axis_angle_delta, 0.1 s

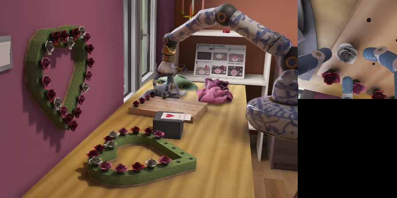R 625 -215 78, 9 3 -100, 16 99 4, 52, tips 0 -34 147, 30 17 147, -30 17 147. Base. Camera 300 1563 529, 21 -94 -27, -97 -23 1

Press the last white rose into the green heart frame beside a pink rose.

position: 0.0 0.0 -1.6; rotation: -0.43 -0.88 -0.20 0.1; gripper: 3.4; thumb: 0.0 0.7 0.0; index: -0.7 -0.4 0.0; middle: 0.8 -0.4 0.0
base: 0.0 0.0 0.0
